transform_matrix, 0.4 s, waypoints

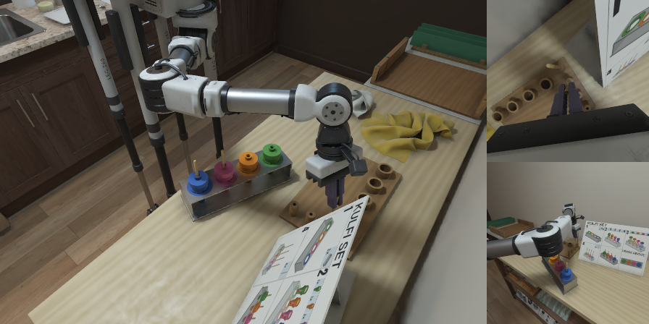R 844 -183 1004, 27 -10 -96, -34 -94 0, 6. Base. Camera 970 -626 1553, -46 53 -71, 76 65 -2
matrix: 0.900 -0.340 0.273 0.844 -0.327 -0.940 -0.096 -0.183 0.289 -0.003 -0.957 1.004; gripper: 0.006
base: 0.000 0.000 0.000

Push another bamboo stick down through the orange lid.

matrix: 0.899 -0.341 0.274 0.841 -0.327 -0.940 -0.096 -0.183 0.291 -0.003 -0.957 1.054; gripper: 0.000
